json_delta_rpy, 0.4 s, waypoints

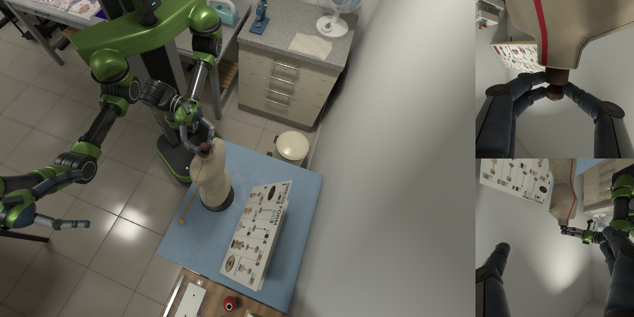R 553 -486 1329, 23 85 -47, -97 22 -9, 126, tips 0 -73 146, 12 72 147, -12 71 147. L 594 -140 1270, 96 -18 -21, 18 98 -1, 18, tips 0 17 143, 12 -19 146, -12 -17 145. Base. Camera 928 -276 1921, -33 27 -91, 62 79 1

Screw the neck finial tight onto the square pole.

{"right": {"position": {"x": 1.1, "y": 0.1, "z": -0.5}, "thumb": {"thumb_x": 0.0, "thumb_y": 0.1, "thumb_z": 0.0}, "index": {"index_x": 0.0, "index_y": 0.7, "index_z": 0.0}, "middle": {"middle_x": 0.0, "middle_y": 0.3, "middle_z": -0.1}}, "left": {"position": {"x": 1.7, "y": 5.6, "z": 0.1}, "rotation": {"roll": 0.5, "pitch": -0.5, "yaw": -42.9}, "grip": 0.03, "thumb": {"thumb_x": 0.0, "thumb_y": -18.0, "thumb_z": -7.1}, "index": {"index_x": 0.0, "index_y": 17.7, "index_z": -6.3}, "middle": {"middle_x": 0.0, "middle_y": 14.9, "middle_z": -5.7}}}
